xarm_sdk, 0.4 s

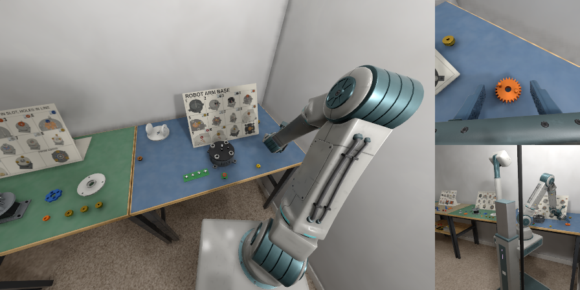R 571 -148 58, 68 -36 -65, -46 -89 0, 68. Base. Head 2 48. Camera 2 153 643, 67 2 -74, 4 -100 0
arm.set_servo_cartesian([571.1, -148.2, 58.4, 179.7, -49.8, -27.4])
arm.set_gripper_position(524)
base.move(0.0, 0.0, 0.0)
head.move(2.0, 48.0)

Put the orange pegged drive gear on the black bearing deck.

arm.set_servo_cartesian([585.6, -154.6, 29.7, 179.9, -50.1, -29.8])
head.move(2.0, 47.8)
